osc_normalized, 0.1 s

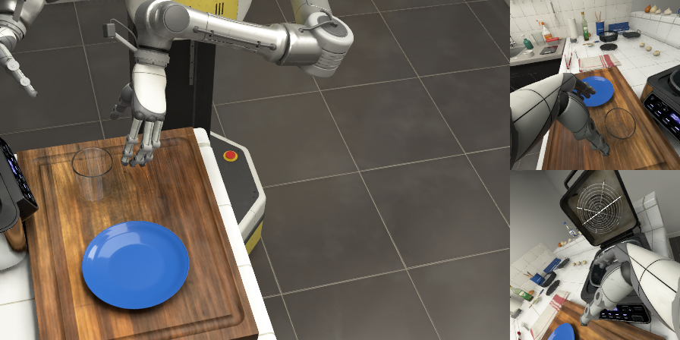R 474 -458 252, 92 19 -34, 19 -98 -3, 104, tips 9 -10 133, 25 112 135, 7 113 135, -11 113 131. L 545 -248 182, 3 -46 -89, -99 -11 3, 104, tips 9 10 133, 25 -112 135, 7 -113 135, -11 -113 131. Camera 1584 -385 1288, -61 25 -75, 28 96 9

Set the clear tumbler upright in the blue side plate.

[0.000, 0.000, 0.000, 0.000, 0.000, 0.000, -1.00, 0.000, 0.000, 0.000, 0.000, 0.000, 0.000, 0.000, 0.000, 0.000, 0.000, 0.000, 0.000, -0.007, -0.035, -0.046, 0.054, -0.009, 0.007, -1.00, 0.000, 0.000, 0.000, 0.000, 0.000, 0.000, 0.000, 0.000, 0.000, 0.000, 0.000, 0.000]
